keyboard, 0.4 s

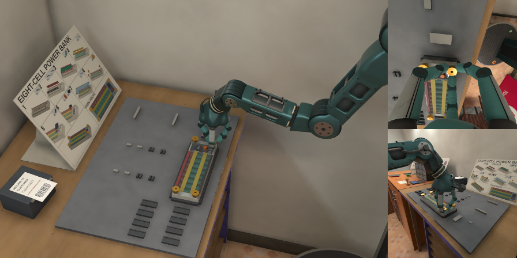R 61 1209 1234, 0 100 0, 78 0 -63, 19, tips 0 -18 153, 15 9 153, -16 9 153. Base. Camera 1267, 0 68 73, 100 0 0

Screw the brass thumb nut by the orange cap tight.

> f1 e32 x18 thumb 0 8 -4 index -8 -4 -5 middle 8 -5 -5
